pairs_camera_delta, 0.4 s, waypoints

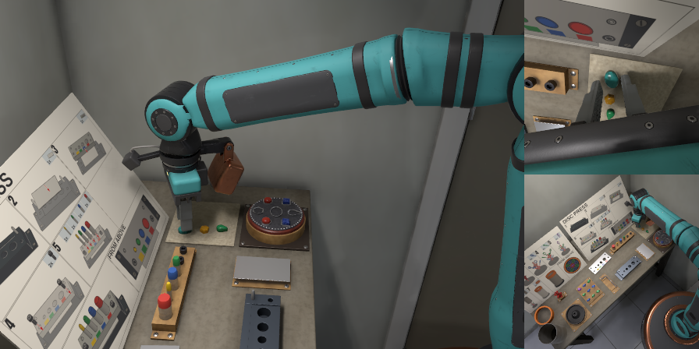R -147 84 944, -3 84 54, -33 -52 79, 27. Camera 619, 3 -84 -54

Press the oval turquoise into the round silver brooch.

position x=+0 y=+10 z=+7
